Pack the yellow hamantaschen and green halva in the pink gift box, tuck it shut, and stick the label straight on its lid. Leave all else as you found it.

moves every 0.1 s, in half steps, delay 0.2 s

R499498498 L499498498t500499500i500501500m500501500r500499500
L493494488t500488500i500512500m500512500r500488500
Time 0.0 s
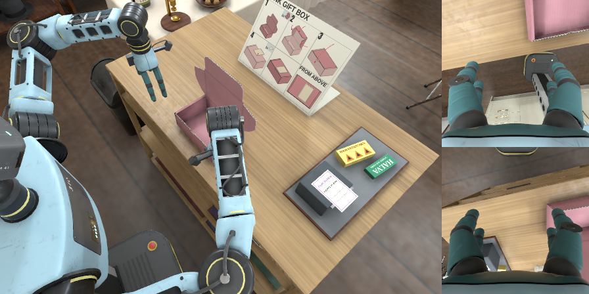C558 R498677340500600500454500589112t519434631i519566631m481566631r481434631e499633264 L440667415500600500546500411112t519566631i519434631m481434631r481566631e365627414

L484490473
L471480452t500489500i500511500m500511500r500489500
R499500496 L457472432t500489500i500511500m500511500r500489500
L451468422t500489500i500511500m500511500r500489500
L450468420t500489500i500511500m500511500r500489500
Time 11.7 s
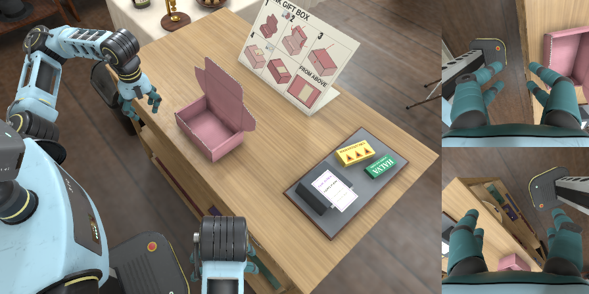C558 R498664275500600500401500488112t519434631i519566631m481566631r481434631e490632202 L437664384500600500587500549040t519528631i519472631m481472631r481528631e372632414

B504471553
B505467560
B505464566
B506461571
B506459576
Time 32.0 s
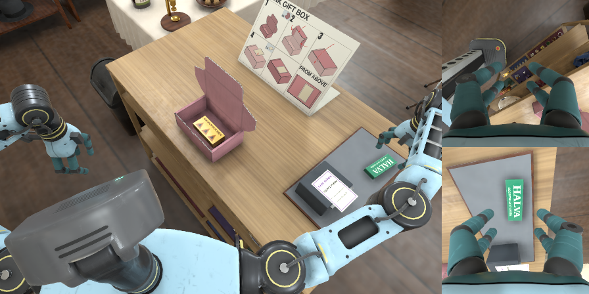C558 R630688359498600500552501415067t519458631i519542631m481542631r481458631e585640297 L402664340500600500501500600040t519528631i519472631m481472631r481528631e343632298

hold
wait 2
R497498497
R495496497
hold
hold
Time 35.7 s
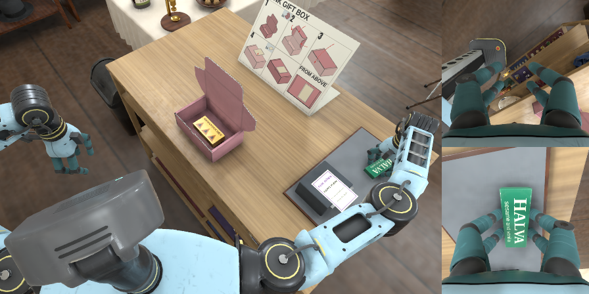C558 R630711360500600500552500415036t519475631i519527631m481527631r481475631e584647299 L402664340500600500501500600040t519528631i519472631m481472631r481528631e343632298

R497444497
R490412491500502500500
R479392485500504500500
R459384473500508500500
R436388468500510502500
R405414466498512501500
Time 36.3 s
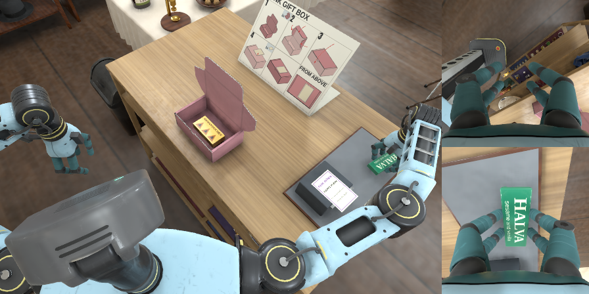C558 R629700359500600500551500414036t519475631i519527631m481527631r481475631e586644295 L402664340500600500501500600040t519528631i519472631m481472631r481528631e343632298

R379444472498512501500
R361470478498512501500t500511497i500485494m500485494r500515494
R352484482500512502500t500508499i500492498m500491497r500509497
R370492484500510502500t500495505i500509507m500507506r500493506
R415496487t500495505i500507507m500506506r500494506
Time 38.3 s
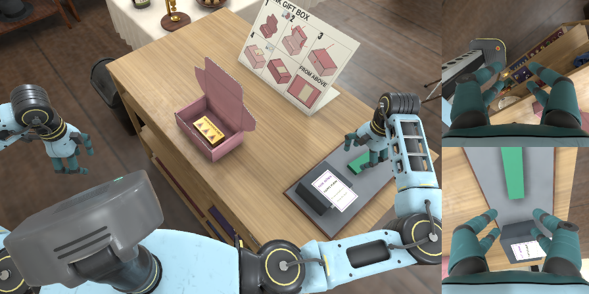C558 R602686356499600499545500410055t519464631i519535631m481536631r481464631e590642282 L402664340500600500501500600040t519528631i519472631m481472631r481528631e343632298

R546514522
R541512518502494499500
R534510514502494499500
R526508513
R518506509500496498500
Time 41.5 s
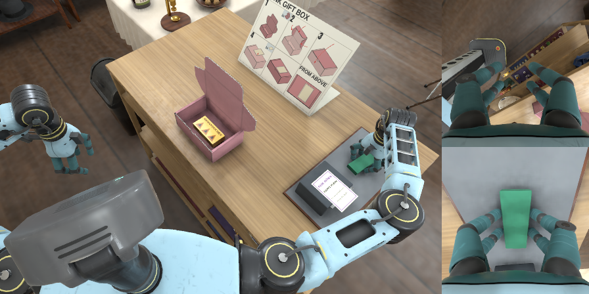C558 R617711364500600500553500415040t519472631i519529631m481529631r481471631e586647295 L402664340500600500501500600040t519528631i519472631m481472631r481528631e343632298

Rt500505499i500491498m500491498r500508498
Rt500512497i500481495m500481495r500517495
Rt500517495i500473491m500473491r500524492
Ri500475491m500475491
hold
Rm500476492
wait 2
R499472498
R497444497
R492412492500502500500
R482392483500504500500
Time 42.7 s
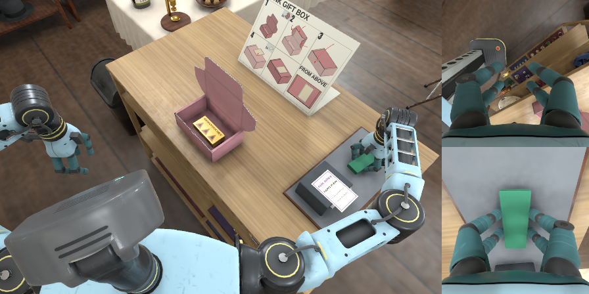C558 R618709365500600500553500415036t519474631i519526631m481526631r481474631e586647294 L402664340500600500501500600040t519528631i519472631m481472631r481528631e343632298

R462382472500508500500
R439386462500512502500
R408412463500514502500
R383442465500514502500
R363470470498514501500
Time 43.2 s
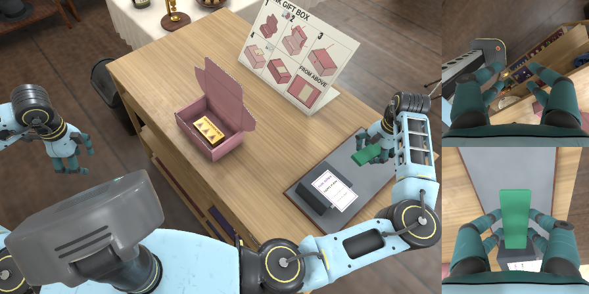C558 R611689360501600501549500413036t519474631i519526631m481526631r481474631e589643288 L402664340500600500501500600040t519528631i519472631m481472631r481528631e343632298

R354484472498514501500
R350492475500514502500
R350494475500514502500
R350494473499514504500
R350494473499514504500
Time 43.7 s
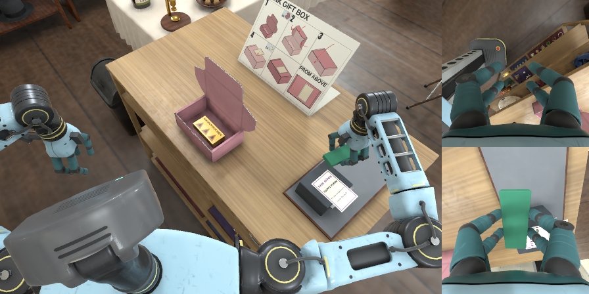C558 R585683356501600501541500409036t519474631i519526631m481526631r481474631e591642280 L402664340500600500501500600040t519528631i519472631m481472631r481528631e343632298

R350494475497514503500e495492528 Le500502500
R350496475497514503500
R350494475500514502500
R350494475500514502500
R354494474500514502500
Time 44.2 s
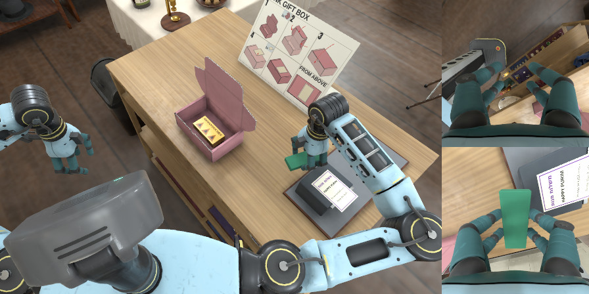C558 R556682351501600501532500405036t519474631i519526631m481526631r481474631e590642283 L402664340500600500501500600040t519528631i519472631m481472631r481528631e343632298

R364496477500512502500
R385498480500510502500
R412498482499508504500
R443498488
hold
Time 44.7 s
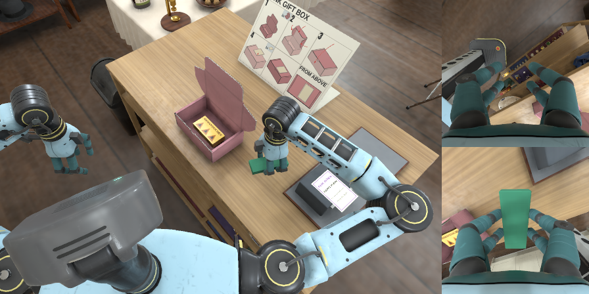C558 R530682347501600501523501403036t519474631i519526631m481526631r481474631e586640296 L402664340500600500501500600040t519528631i519472631m481472631r481528631e343632298

hold
hold
hold
hold
B501502498
B502507491
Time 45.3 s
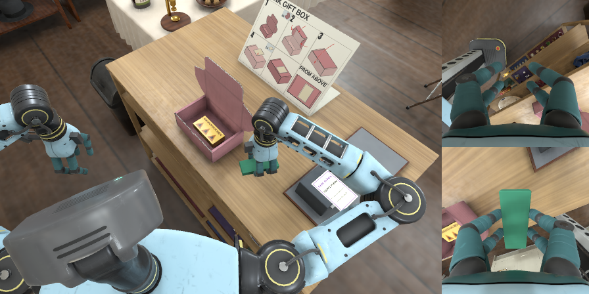C558 R524682346500600501522501402036t519474631i519526631m481526631r481474631e584640300 L402664340500600500501500600040t519528631i519472631m481472631r481528631e343632298

B505514480
B508521469
B510528459
B513534451
B516540443
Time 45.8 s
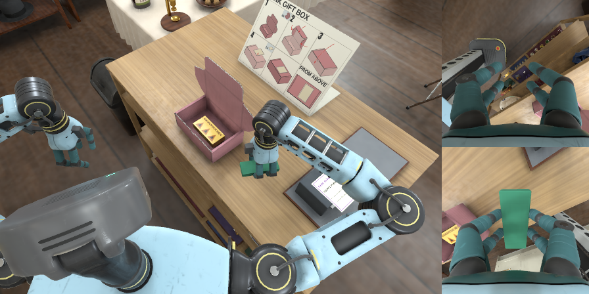C558 R524682344499600501515501401036t519474631i519526631m481526631r481474631e581640295 L402664346500600500508500600040t519528631i519472631m481472631r481528631e340632306

B518545435
B519548429
B521551424
B522554421
B523555419
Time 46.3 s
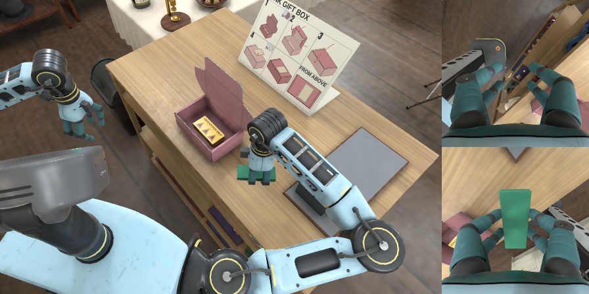C558 R522682339500600501492501400036t519474631i519526631m481526631r481474631e566640278 L403664369500600500531500595040t519528631i519472631m481472631r481528631e334632342

B523555419
B523555420
B522553423
B521550427
B519547432
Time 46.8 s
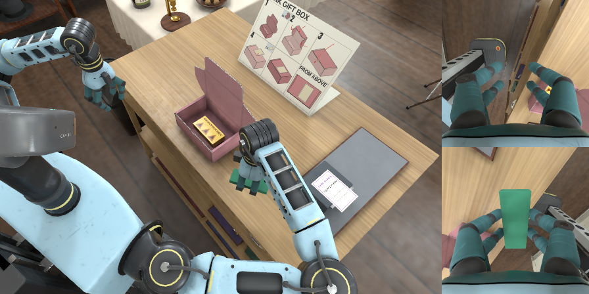C558 R516682333500600501462501407036t519474631i519526631m481526631r481474631e542640261 L412664397500600500558500582040t519528631i519472631m481472631r481528631e339632391

B517543438
B514537446
B512531454
R499500494500500500500 B509525464
B507518474
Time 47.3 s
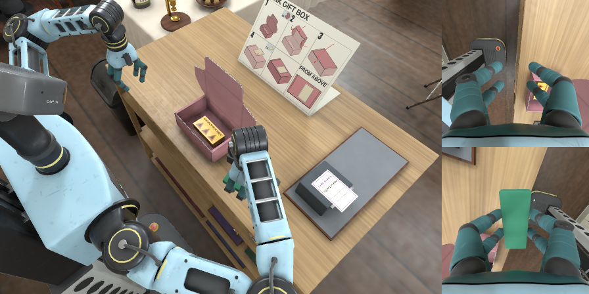C558 R511681329500600500442500419036t519474631i519526631m481526631r481474631e518640254 L425664416500600499575501566040t519528631i519472631m481472631r481528631e353632429

B504510485
hold
R501498496
hold
hold
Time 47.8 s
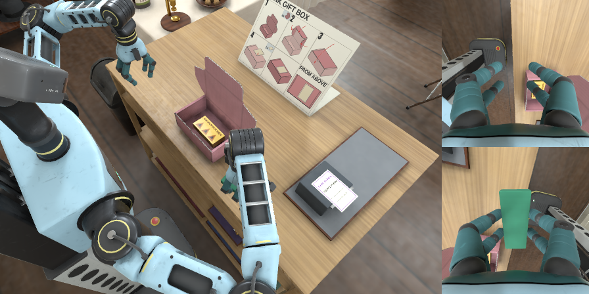C558 R510682328500600500437500423036t519474631i519526631m481526631r481474631e510640252 L430664420500600500579500561040t519528631i519472631m481472631r481528631e360632441

hold
hold
hold
hold
R489502518500504500500
R480504540500510500500
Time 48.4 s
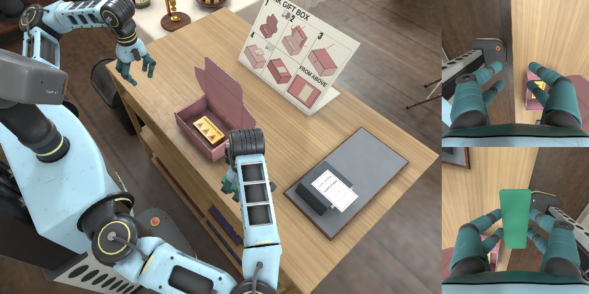C558 R510681328500600500437500423036t519474631i519526631m481526631r481474631e510640252 L430664420500600500579500561040t519528631i519472631m481472631r481528631e360632441

R466510570500516500500
R457512592500520500500
R451514607500522500500
R447514615500524500500
R445512616502520500500
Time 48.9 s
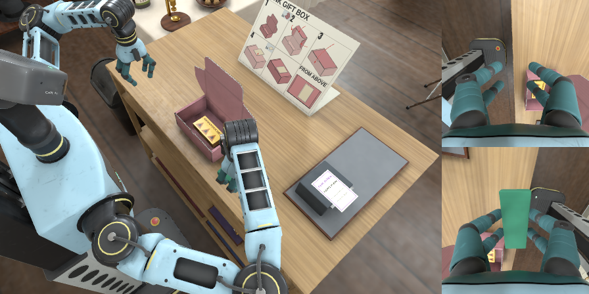C558 R506683337500600500431500427036t519474631i519526631m481526631r481474631e514640262 L430664420500600500579500561040t519528631i519472631m481472631r481528631e360632441

R442510618502516500500e501492628
R442506618
R445502616
R448498611
R452498602
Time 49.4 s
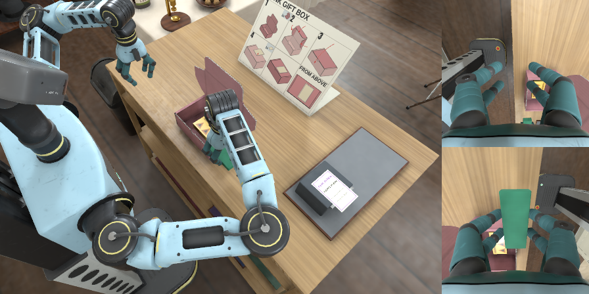C558 R496685360500600499423499436036t519474631i519526631m481526631r481474631e516639287 L430664420500600500579500561040t519528631i519472631m481472631r481528631e360632441

R459498583
R468498562
R480498538
hold
hold
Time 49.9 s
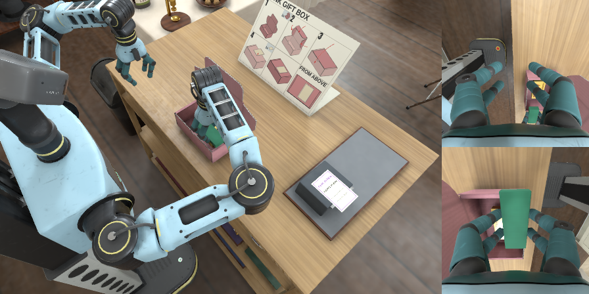C558 R487686379500600499422499437036t519474631i519526631m481526631r481474631e511638307 L429664420500600500579500561040t519528631i519472631m481472631r481528631e360633441

Ri500476492r500524491
hold
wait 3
R501498494
hold
R501498494
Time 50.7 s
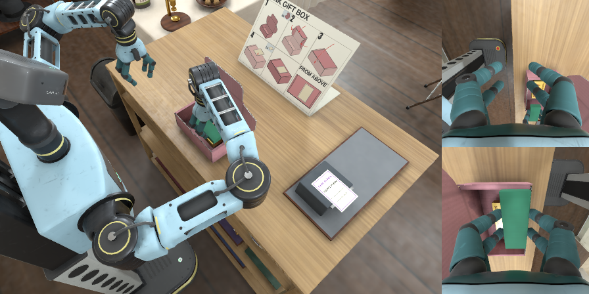C558 R486685382500600500422500437036t519474631i519526631m481526631r481474631e510638310 L429664420500600500579500561040t519528631i519472631m481472631r481528631e360633441

hold
hold
hold
R499502522
R494506548
R491516576500500498500
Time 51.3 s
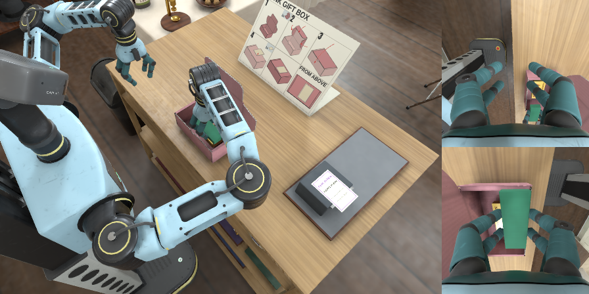C558 R486685382500600500422500437036t519474631i519526631m481526631r481474631e510638309 L429664420500600500579500561040t519528631i519472631m481472631r481528631e360633441

R489526586
R491548572
R493568546
R497578522
R499576506
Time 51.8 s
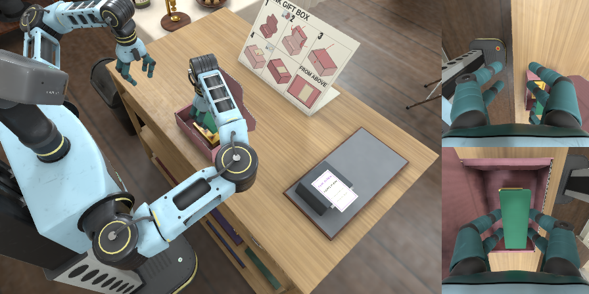C558 R485689395500600499422499437036t519474631i519526631m481526631r481474631e504639321 L429664420500600500579500561040t519528631i519472631m481472631r481528631e360633441

R498564500
R499550498
R499532498
hold
hold
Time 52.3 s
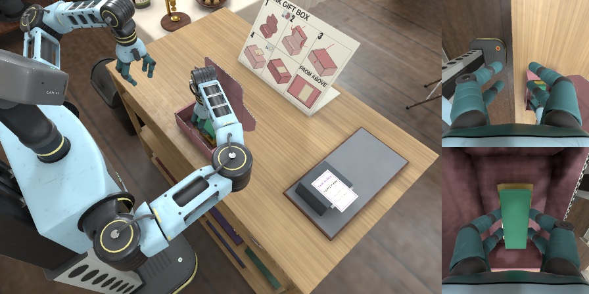C558 R485703398500600500422500437036t519474631i519526631m481526631r481474631e502645323 L430664420500600500579500561040t519528631i519472631m481472631r481528631e360633441

hold
hold
Rt500512497i500482495m500482495r500518495 L503502505499498496500
Rt500504499i500494499m500494499r500506499 L505504512496494493500
Rt500499500i500501500m500501500r500499500 L509506521491490487500
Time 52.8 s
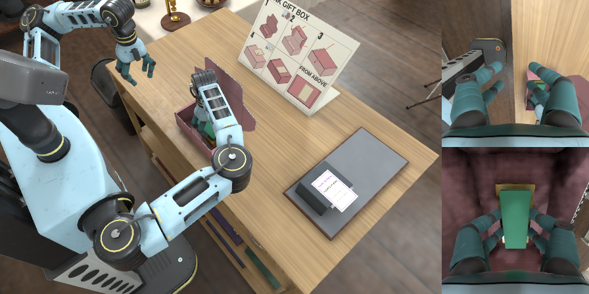C558 R485706398501600500422500437036t519474631i519526631m481526631r481474631e502646323 L429664420500600500579500561040t519528631i519472631m481472631r481528631e360633441

Rt500497500i500503500m500503500r500497500 L514510528488486483500
Rt500495500i500505500m500505500r500495500 L518512535485482478500
R499496498t500493500i500506500m500506500r500494500 L520516542484478473500
R499474498t500495500i500504500m500504500 L522516545484476471500
R499448496r500497500 L523516547483476469500
